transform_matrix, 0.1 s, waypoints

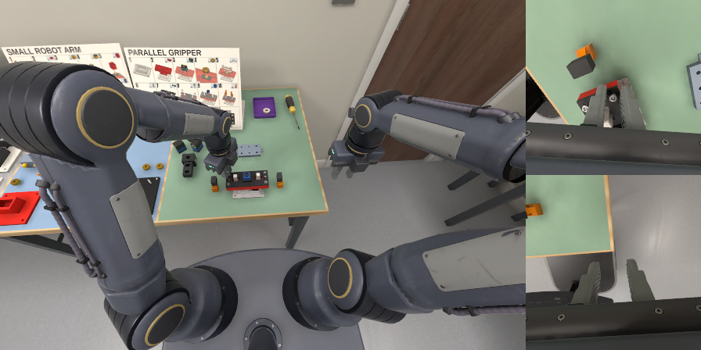R 337 -248 172, 0 0 -100, 0 -100 0, 32. L 428 89 79, 0 0 -100, 88 -47 0, 16. Base. Head -4 58. Camera 41 -6 670, 53 -4 -85, -7 -100 0
right matrix: 1.000 0.003 0.003 0.337 0.003 -1.000 -0.003 -0.248 0.003 0.003 -1.000 0.172; gripper: 0.032
left matrix: 0.469 0.883 -0.001 0.428 0.883 -0.469 0.000 0.089 -0.001 -0.001 -1.000 0.079; gripper: 0.016
base: 0.000 0.000 0.000
head: -0.071 1.014

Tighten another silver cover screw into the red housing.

right matrix: 1.000 0.003 -0.001 0.337 0.003 -1.000 -0.001 -0.249 -0.001 0.001 -1.000 0.172
left matrix: 0.472 0.881 -0.002 0.428 0.881 -0.472 0.000 0.088 -0.001 -0.002 -1.000 0.079; gripper: 0.006
head: -0.078 1.008
